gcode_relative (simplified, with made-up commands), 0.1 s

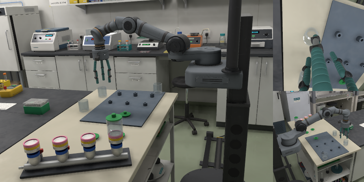R 700 -22 119, -1 0 -100, -57 -82 1, 71. Base. Camera -40 1438 564, 32 -90 -31, -95 -32 -6

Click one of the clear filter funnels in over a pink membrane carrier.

G91 G1 X6.0 Y-4.5 Z-7.8
